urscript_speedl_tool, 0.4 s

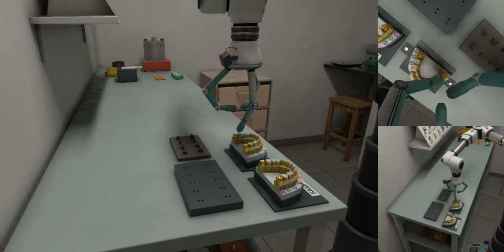R 120 237 611, 0 100 0, -40 0 92, 8, tips 0 0 200, 13 8 146, -14 8 146. Base. Camera 311, 0 36 93, 100 1 0

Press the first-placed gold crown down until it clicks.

speedl(in_tool([0.008, 0.003, 0.022, 0.00, 0.00, 0.00]), a=5)
rq_move(243)
set_thumb([0.000, 0.000, 0.000])
set_index([0.000, 0.000, 0.000])
set_middle([0.000, 0.000, 0.000])
set_base([0.000, 0.000, 0.000])
